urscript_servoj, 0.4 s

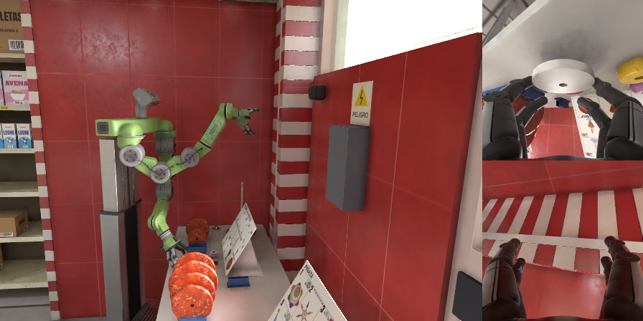R joints -19 55 50 43 72 -98 9, 647 178 772, 44 86 -26, 12 23 97, 126, tips 18 -74 147, 18 74 147, -18 74 147, -18 -74 147. L joints -74 -12 45 49 -19 -76 4, 352 -206 58, 65 -15 -75, 23 97 0, 85, tips 19 51 146, 18 -50 146, -18 -33 146, -18 33 146. Torso joints 767. Base. Camera 919 -1637 864, -18 97 -17, 98 19 1
servoj([-0.3400, 0.9642, 0.8765, 0.7537, 1.2517, -1.7076, 0.1554]) # right
rq_move(0) # right
set_thumb([0.018, -0.074, 0.147]) # right
set_index([0.018, 0.074, 0.147]) # right
set_middle([-0.018, 0.074, 0.147]) # right
set_ring([-0.018, -0.074, 0.147]) # right
servoj([-1.2856, -0.2178, 0.7854, 0.8527, -0.3330, -1.3196, 0.0757]) # left
rq_move(84) # left
set_thumb([0.019, 0.051, 0.146]) # left
set_index([0.018, -0.050, 0.146]) # left
set_middle([-0.018, -0.033, 0.146]) # left
set_ring([-0.018, 0.033, 0.146]) # left
set_torso([0.767])
set_base([0.000, 0.000, 0.0000])

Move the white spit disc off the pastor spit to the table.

servoj([-1.2870, -0.1654, 0.7146, 0.7977, -0.3809, -1.2520, 0.1077]) # left
rq_move(115) # left
set_thumb([0.019, 0.038, 0.146]) # left
set_index([0.018, -0.032, 0.145]) # left
set_middle([-0.018, -0.031, 0.145]) # left
set_ring([-0.018, 0.031, 0.145]) # left
set_base([0.000, 0.000, 0.0002])
